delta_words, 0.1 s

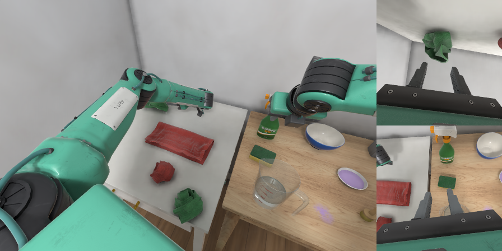R 267 328 392, 14 82 56, 97 0 -25, 32. L -87 535 788, -79 34 50, -53 1 -85, 50. Base. Head 34 42. Camera 1388, 0 67 74, 100 0 0

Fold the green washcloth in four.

R right 0 L left 1 down 1 away 1 close 8 B500500500
